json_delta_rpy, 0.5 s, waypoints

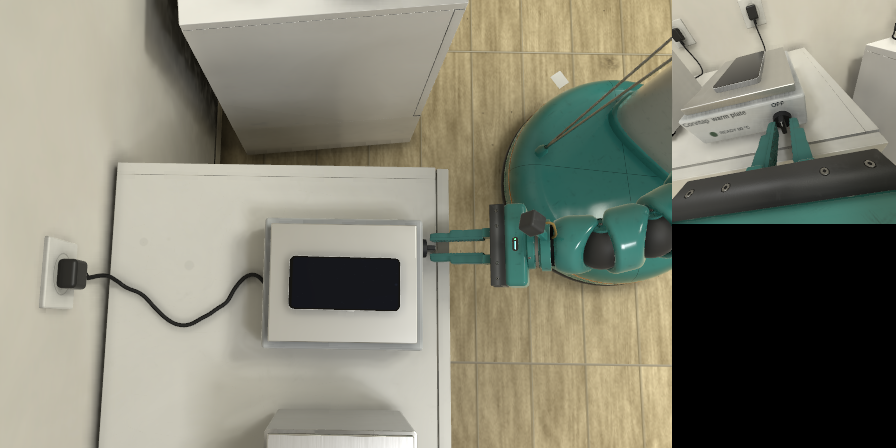R 614 -224 35, 66 -66 -34, -71 -71 0, 17. Camera 793 -256 941, -11 -10 -99, -72 70 0

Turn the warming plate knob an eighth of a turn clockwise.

{"arm": {"position": {"x": 1.6, "y": -1.3, "z": -0.1}, "grip": 0.00}}
